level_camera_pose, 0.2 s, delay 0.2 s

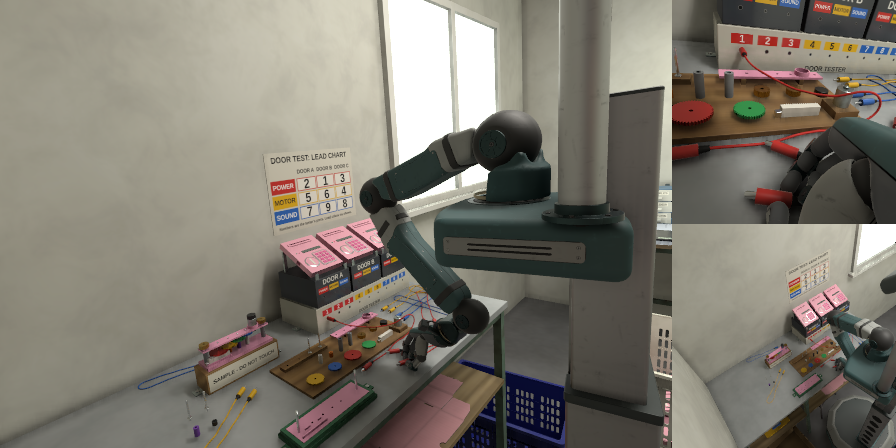R 125 531 841, -52 85 -5, -11 -1 99, 3, tips 19 33 106, 18 60 107, 6 43 74. Camera 527, -2 18 98, 99 10 0
R531633460448585495489499599003t500500500i500500500m500500500

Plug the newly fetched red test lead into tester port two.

R531633461448585495489499599000t499503499i501495499m500500498
